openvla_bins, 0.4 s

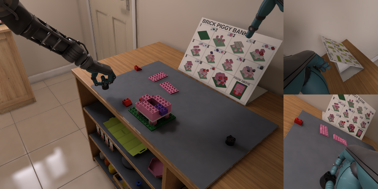R -165 -41 1005, 5 81 59, 97 -18 17, 7, tips 18 31 107, 18 62 108, 6 43 68, -10 41 60. L 316 -131 538, 1 82 58, -60 -45 66, 96, tips 15 12 123, 21 -106 124, 4 -106 125, -13 -107 122. Base. Camera 614, -1 -82 -58

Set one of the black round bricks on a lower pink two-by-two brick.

177 130 80 127 100 109 0 128 128 128 128 128 128 128 128 127 128 128 128 128 128 128 128 128 128 255 128 128 128 128 128 128 128 128 128 128 128 128 128 128 128
